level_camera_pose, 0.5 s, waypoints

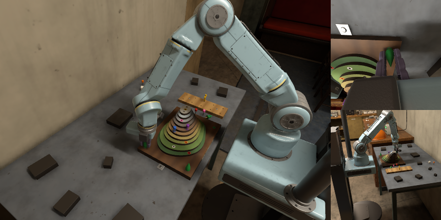R -40 602 511, 0 100 0, -96 0 29, 17. Base. Camera 1445, 3 64 77, 100 -5 0
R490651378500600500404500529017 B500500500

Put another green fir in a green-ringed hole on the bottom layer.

R490652378500600500404500529000
